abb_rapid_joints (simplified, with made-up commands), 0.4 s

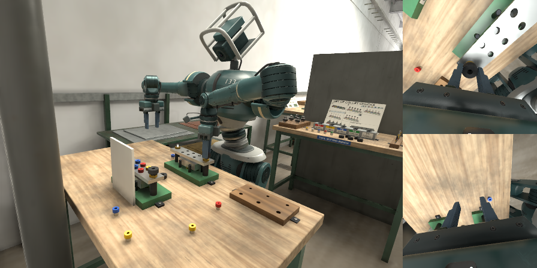R joints 81 74 -74 138 -86 96 -26, 301 -262 166, 0 1 -100, -100 0 0, 46. L joints 102 31 -107 137 -90 76 -136, 269 88 117, 0 0 -100, -87 -50 0, 32. Torso joints 433. Base. Camera 854 651 402, -68 -69 -25, -72 69 5
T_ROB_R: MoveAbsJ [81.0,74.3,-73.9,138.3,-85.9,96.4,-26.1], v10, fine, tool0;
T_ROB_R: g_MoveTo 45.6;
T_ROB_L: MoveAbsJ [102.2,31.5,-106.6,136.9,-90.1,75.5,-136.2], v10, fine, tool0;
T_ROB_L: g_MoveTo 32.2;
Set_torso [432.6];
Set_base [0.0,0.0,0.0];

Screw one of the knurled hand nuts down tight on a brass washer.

T_ROB_R: MoveAbsJ [81.1,74.2,-73.8,138.3,-85.8,96.4,-26.0], v10, fine, tool0;
T_ROB_L: MoveAbsJ [102.6,31.4,-106.9,136.9,-89.9,75.2,-165.4], v10, fine, tool0;
T_ROB_L: g_MoveTo 1.2;
Set_base [-0.2,-0.1,0.0];
